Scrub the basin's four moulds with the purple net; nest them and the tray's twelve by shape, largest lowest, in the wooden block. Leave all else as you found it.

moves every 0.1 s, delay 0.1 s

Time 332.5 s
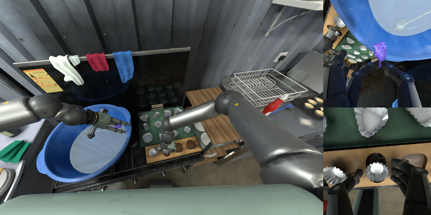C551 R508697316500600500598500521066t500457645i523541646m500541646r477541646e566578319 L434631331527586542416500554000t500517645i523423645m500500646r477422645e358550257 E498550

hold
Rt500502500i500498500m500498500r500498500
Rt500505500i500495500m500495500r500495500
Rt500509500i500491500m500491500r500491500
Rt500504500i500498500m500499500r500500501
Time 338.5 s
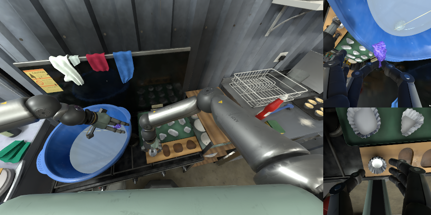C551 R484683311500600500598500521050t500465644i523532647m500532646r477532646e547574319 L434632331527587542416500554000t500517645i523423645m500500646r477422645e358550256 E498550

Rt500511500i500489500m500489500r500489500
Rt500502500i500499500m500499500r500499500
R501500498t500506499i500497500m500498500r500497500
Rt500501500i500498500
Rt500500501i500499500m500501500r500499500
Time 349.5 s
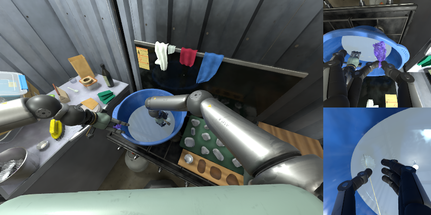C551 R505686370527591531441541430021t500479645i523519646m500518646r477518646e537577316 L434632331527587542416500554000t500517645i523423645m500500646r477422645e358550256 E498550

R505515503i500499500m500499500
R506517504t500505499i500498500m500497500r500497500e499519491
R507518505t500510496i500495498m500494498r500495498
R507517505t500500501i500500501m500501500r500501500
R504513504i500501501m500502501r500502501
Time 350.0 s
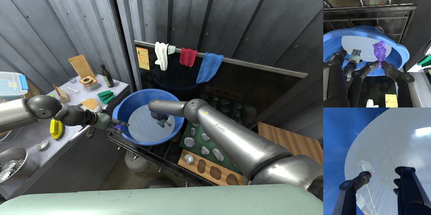C551 R508696372527591530441541430011t500486643i523515645m500514645r477514645e534586312 L434632331527587542416500554000t500517645i523423645m500500646r477422645e358550256 E498550

R504511503501500501500t500496502m500503501
R503509501
R503505500e497510495
R502502499
hold
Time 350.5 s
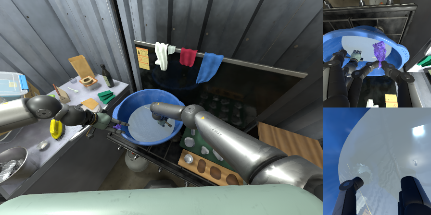C551 R509700374526591531440540431016t500482645i523516646m500516646r477516646e533589311 L434632331527587542416500554000t500517645i523423645m500500646r477422645e358550257 E498550

Rm500502501
Ri500502501r500502501
R502500499r500503501
Rt500501500i500501501m500500501r500500501
Rt500505500i500497500m500496500r500496500
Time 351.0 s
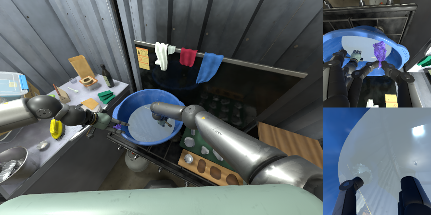C551 R509700374526592531440540431016t500482645i523516646m500516646r477516646e533589310 L434632331527587542416500554000t500517645i523423645m500500646r477422645e358550257 E498550

R502500498i500496500
Rt500505500i500496500m500496500r500495500
R502498499t500505500i500497500m500496500r500496500
Rt500505500i500496500m500496500r500496500
Rt500505500m500496500r500495500
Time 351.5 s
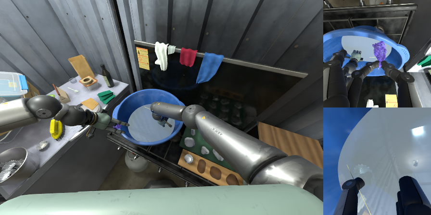C551 R509700374526591531440540431003t500489645i523510646m500509646r477509646e534589310 L434632331527587542416500554000t500517645i523423645m500500646r477422645e358550256 E498550

Rt500505500i500496500m500496500r500496500
Rt500499500i500496501m500501500r500495500
Rt500499500r500495500
Ri500496500r500495500
Ri500494500
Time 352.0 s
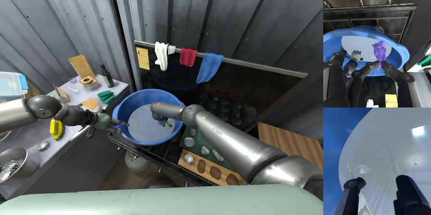C551 R509700374526591531440541431003t500489645i523505647m500510647r477502647e534589310 L434632331527587542416500554000t500517645i523423645m500500646r477422645e358550256 E498550

Rt500504498i500498499m500498499r500500499
Rt500509496i500497498m500495498r500498498
Rt500513494i500496497m500493497r500495497
Rt500513495m500493498
R501499498t500511495
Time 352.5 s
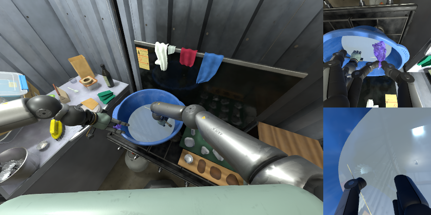C551 R509700374526591531440541431000t500493644i523501645m500509646r477500645e534589310 L434632331527587542416500554000t500517645i523423645m500500646r477422645e358550256 E498550

R499496495
R496492492
R492493489
R490497485
R488498483
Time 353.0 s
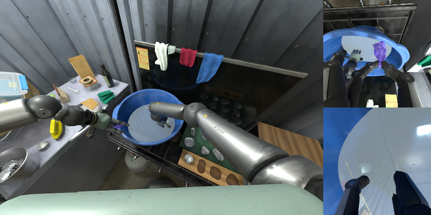C551 R506698370526591531441541431000t500493644i523501645m500509647r477500645e535588312 L434632331527587542416500554000t500517645i523423645m500500646r477422645e358550256 E498550

R489495484
R493485489
R496474495
R495467498499499503500
R489467500498497506500
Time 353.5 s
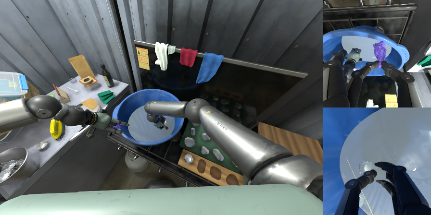C551 R501690365526592531441540430000t500493644i523501645m500509647r477500645e537584314 L434632331527587542416500554000t500517645i523423645m500500646r477422645e358550256 E498550

R481468503497494513500
R473470504496492519500
R472472505495491520500
R474477504496491519500
R481484503496491519500
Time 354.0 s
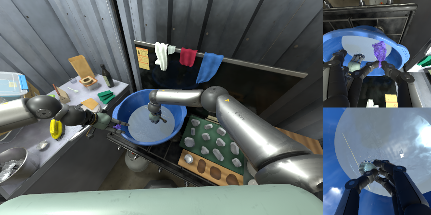C551 R486673367492596526442517420000t500493644i523501645m500509647r477500645e554573320 L434632331527587542416500554000t500517645i523423645m500500646r477422645e358550256 E498550

R489490501495491520500
R493492501495490522500e536505498
R493492502495490523500
R493492502495490523500
R493493501495490523500
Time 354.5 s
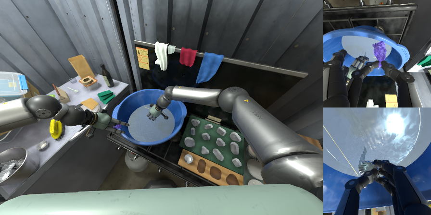C551 R480668368456588514455492411000t500493644i523501645m500509647r477500645e568575319 L434632331527587542416500554000t500517645i523423645m500500646r477422645e358550256 E498550

R492493502495489524500
R492494502495490523500
R492493502495490523500
R492493501496490521500
R495495500498494514500
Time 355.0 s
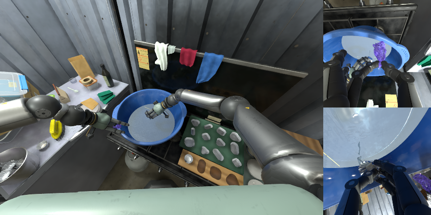C551 R475664370422563495481469407000t500493644i523501645m500509647r477500645e573583316 L434632331527587542416500554000t500517645i523423645m500500646r477422645e358550256 E498550

R499496499501497505500
R501488499508491498500
R501477499516483493500
R501468499524476490500
R503465497529471488500
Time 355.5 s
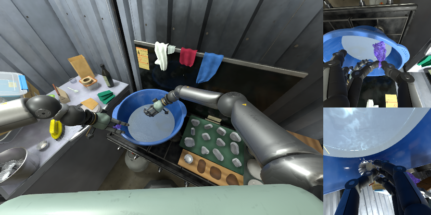C551 R474655370425565487507489401000t500493644i523501645m500509647r477500645e569574319 L434632331527587542416500554000t500517645i523423645m500500646r477422645e358550256 E498550

R510468493529471488500
R517474488525475490500
R529482480520480492500
R540489474516483493500e533467496
R546495470514485494500e537471491
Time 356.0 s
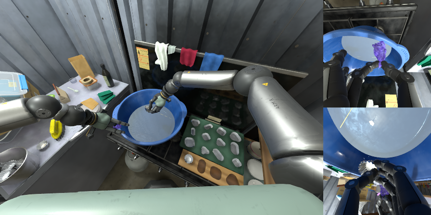C551 R483644363442581491547524415000t500493644i523501645m500509647r477500645e575555322 L434632331527587542416500554000t500517645i523423645m500500646r477422645e358550256 E498550

R545496469514485494500
R544497468514485494500
R544496469514486494500
R545497469514486494500
R544497469513485495500e539494478
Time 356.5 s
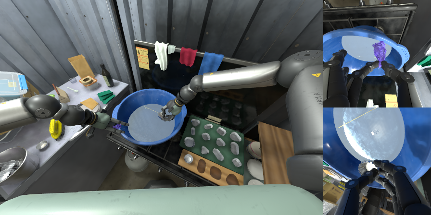C551 R510642346454589502572538442000t500493644i523501645m500509647r477500645e599539312 L434632331527587542416500554000t500517645i523423645m500500646r477422645e358550256 E498550

R544498469513485495500e541500475
R543498470513486494500e541505472
R536497475512488495500e535508473
R526498481508491497500e526511478
R514499490504495498500e514508488
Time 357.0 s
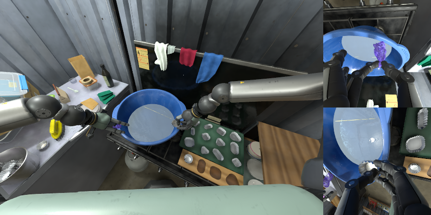C551 R530642333461591512586541470000t500493644i523501645m500509647r477500645e619542298 L434632331527587542416500554000t500517645i523423645m500500646r477422645e357550257 E498550

R505500496e505504496
Re499502501
hold
hold
hold
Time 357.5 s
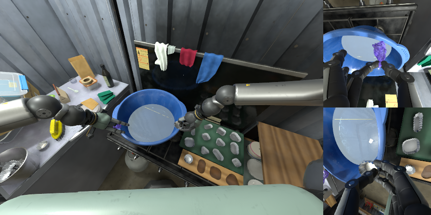C551 R531642332461591512587541472000t500493644i523501645m500509647r477500645e621543296 L434632331527587542416500554000t500517645i523423645m500500646r477422645e358550256 E498550

hold
hold
B500500496
B500500486
B500500473
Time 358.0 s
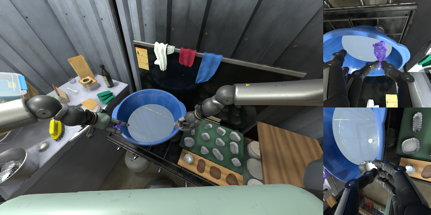C551 R531642332461591512587541472000t500493644i523501645m500509647r477500645e621543297 L434632331527587542416500554000t500517645i523423645m500500646r477422645e357550256 E498550

B500500460
B500499449
B501499440
B501499433
B500499427
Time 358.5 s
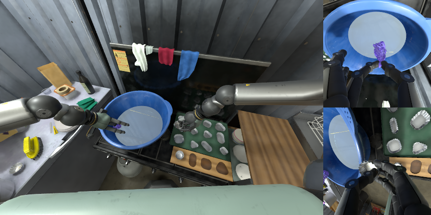C551 R531642332461591512587541472000t500493644i523501645m500509647r477500645e619543300 L434632331527587542416500554000t500517645i523423645m500500646r477422645e356550253 E498550

B500499424
B500500424
B500500425
B500499429
B501499435
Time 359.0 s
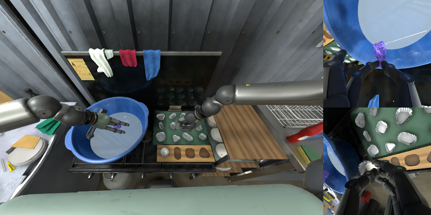C551 R531642332461591512587541472000t500493644i523501645m500509647r477500645e619543300 L434632331527587542416500554000t500517645i523423645m500500646r477422645e356550252 E498550

B501499446
B500500456
B500500467
B500500479
hold
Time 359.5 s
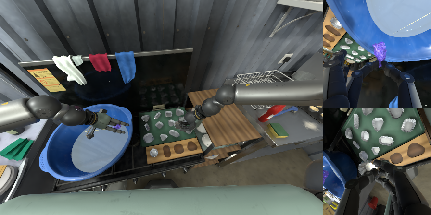C551 R531642332461591512587541472000t500493644i523501645m500509647r477500645e621543297 L434632331527587542416500554000t500517645i523423645m500500646r477422645e357550257 E498550

hold
B500500500
hold
hold
R498504496500497500500 L507500499
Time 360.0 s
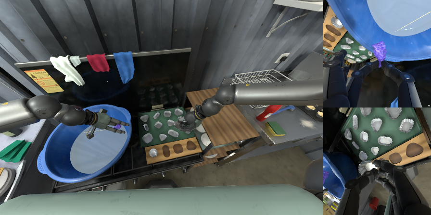C551 R531642332461591512587541472000t500493644i523501645m500509647r477500645e621543297 L434632331527587542416500554000t500517645i523423645m500500646r477422645e357550256 E498550

R493513493500493500500 L517501499
R487523490500488500500 L530503500
R481532486500484500500 L541504501
R478538483500481500500 L548505502
R477539482501480501500 L550505502e532497556
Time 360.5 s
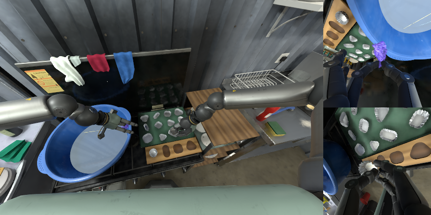C551 R524654327460592504591540490000t500493644i523501645m500509647r477500645e616548302 L448634332527587542416500554000t500517645i523423645m500500646r477422645e362549269 E498550

R478540482501480501500e474528518 L549508498e536497554
R480542482500480500500e473533515 L548512493e540503548
R487542484500486500500e478532510 L539520486e534512537
R494543486 L529528477500498500500e530520528
R499538489501499500500 L517533470501497499500e518526515
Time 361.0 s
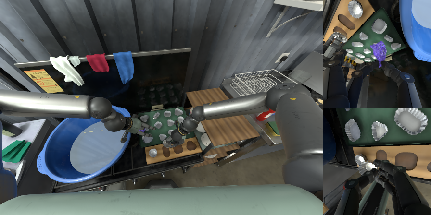C551 R514679318460591491589541519000t500493644i523501645m500509647r477500645e600566311 L473644327526587542415500553000t500517645i523423645m500500646r477422645e384553297 E498550

R501529491e496523497 L506535466501497499500
R500517494e500517496 L498536465500497500500t500485494m500522487
L495535466500497500500t500486494m500520488
R500500500 L495530470500498500500
L496523478500498500500
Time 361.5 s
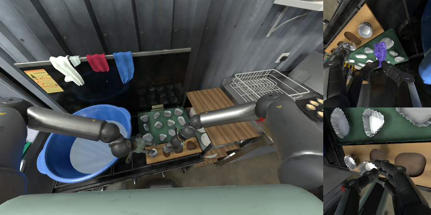C551 R514688316460591492589541519000t500493644i523501645m500509647r477500645e599573310 L473661311524587544412500548000t500517645i523423645m500500646r477422645e385567297 E498550

L498514486
L500505494
hold
hold
hold
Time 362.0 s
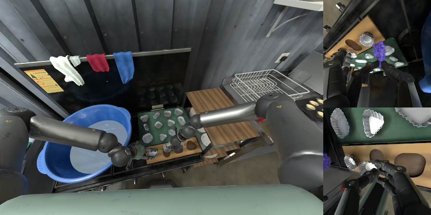C551 R514688316460591492589541519000t500493644i523501645m500509647r477500645e599573310 L473666307523587544412500547000t500517645i523423645m500500646r477422645e383573294 E498550

hold
hold
hold
hold
R501506499
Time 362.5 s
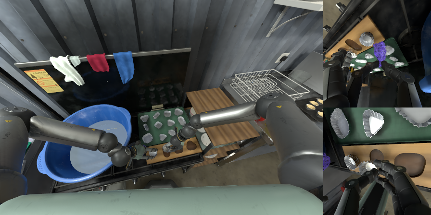C551 R514688316460591492589541519000t500493644i523501645m500509647r477500645e599573310 L473666307523587544412500547000t500517645i523423645m500500646r477422645e383573294 E498550

R502513500
R502516500
R502515500
R502513500
R500510499t500508496i500498499m500494498r500497499
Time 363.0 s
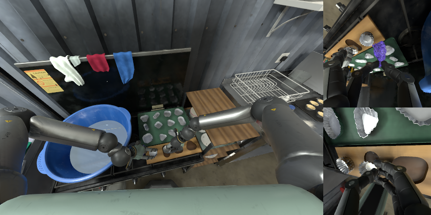C551 R515695316460591491589541519000t500493644i523501645m500509647r477500645e598578309 L473666307523587544412500547000t500517645i523423645m500500646r477422645e383573294 E498550

R500505499t500503499i500499500m500498500r500499500
Rt500499500i500501500m500501500r500501500
hold
Rt500500499i500502500m500502500
Rt500500499m500503501r500501500
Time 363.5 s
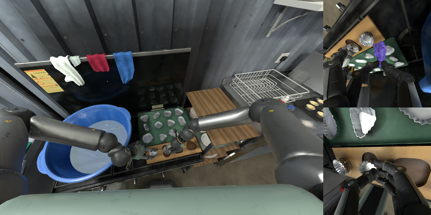C551 R515697316460591492589541519000t500491645i523502645m500509646r477501646e597579310 L473666307523587544412500547000t500517645i523423645m500500646r477422645e383573294 E498550

Rt500498499i500504500m500505501r500503500
Rt500493500i500510500m500510501r500510500
Rt500489500i500513501m500515501r500514501
Rt500490501m500516501
Rt500496501i500507501m500516502
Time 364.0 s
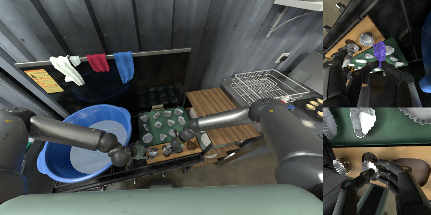C551 R515696316460591492589541519015t500482644i523513645m500515645r477512646e597579310 L473666307524587544412500547000t500517645i523423645m500500646r477422645e383573294 E498550

Ri500505502m500514503r500506501
R502501499i500505501m500513503r500506501
R505495500i500505502r500506501
R509488501t500498500i500508501m500515503r500508501
R511483502501500498500t500494500i500507500m500516502r500507500
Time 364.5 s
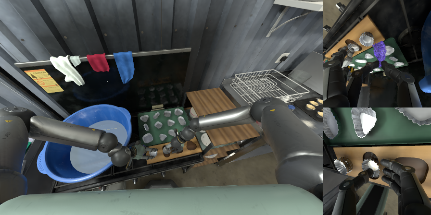C551 R516695316460591492589540519026t500481645i523518647m500525646r477518647e598578309 L473666307524587544412500547000t500517645i523423645m500500646r477422645e384573294 E498550

R512483503501500495500t500491500i500508500m500506500r500507500
R513486503502500490500t500489500i500509500m500502499r500508500
R514489504503500487500t500488500i500510500m500502499r500510500
R513491504503500486500t500488500i500511500m500506500r500511500e486492509
R513492505503500485500t500488500i500511500m500509500r500511500e486496508 L502500499
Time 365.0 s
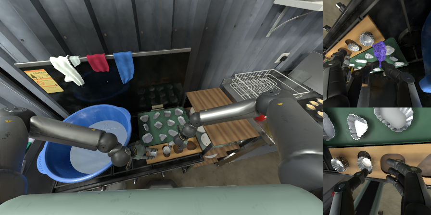C551 R523688319475597495595526520049t500469645i523531647m500535647r477531647e599570311 L473666307523587544412500547000t500517645i523423645m500500646r477422645e383573294 E498550

R514492505503500485500t500487500i500511500m500511500r500512500e483496509 L510502498
R515492505503499485500t500487500i500512500m500511500r500512500 L521504497
R515492505503499485500t500488500i500511500m500511500r500511500 L533506497
R515493504503500485500m500506500 L542507496e552523526
R514493505503500486500 L546508496e556525523
